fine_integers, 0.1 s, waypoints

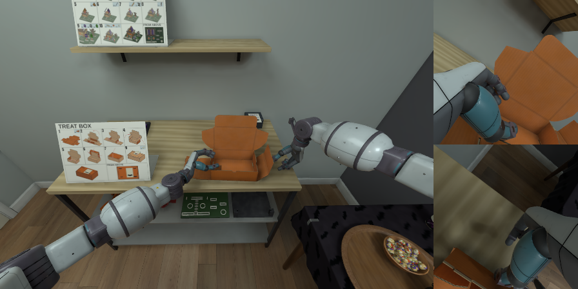R 717 -318 67, -4 69 -73, 4 -72 -69, 35, tips 21 20 153, 21 96 155, 9 54 92. L 737 7 86, 33 -89 -30, -94 -30 -15, 50, tips 22 -22 153, 30 -93 155, 6 -93 154. Base. Camera 126 -1 707, 76 -1 -65, -1 -100 0
71719,-31784,6673,-23813,-610,253,3490,2112,1962,15326,2137,9567,15482,857,5415,9233,73738,742,8588,16578,-13609,13589,5046,2208,-2239,15325,3002,-9315,15458,583,-9336,15423,0,0,0

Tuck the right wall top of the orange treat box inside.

71655,-29637,6818,-23377,-472,283,3540,2124,1949,15292,2130,9572,15477,856,5417,9336,73894,810,7427,16607,-13668,13453,5607,1491,-1873,15334,2996,-9260,15454,286,-9996,15570,20,-6,2
